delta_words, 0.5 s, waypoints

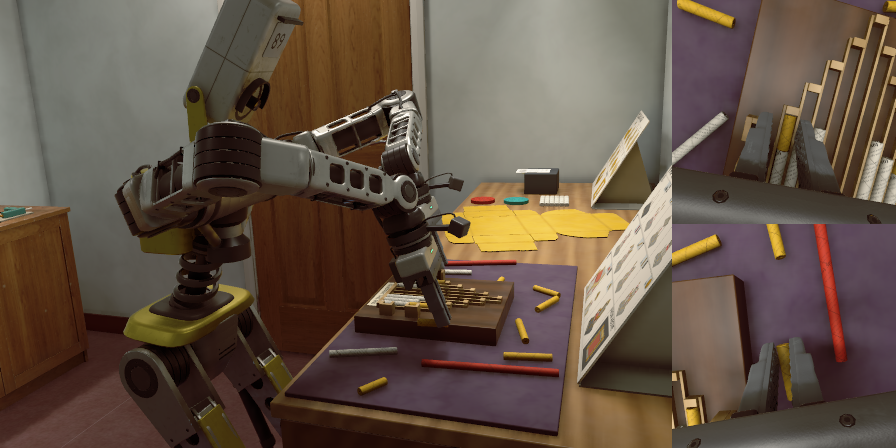R 145 386 956, 33 94 -9, -26 0 -96, 11. L 179 370 1196, 32 94 -12, -36 0 -93, 21. Base. Camera 457, -1 23 97, 100 6 0

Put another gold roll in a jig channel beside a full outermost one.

R right 13 up 20 away 82 cw 5 close 2 L right 49 down 7 away 116 ccw 5 B500500500
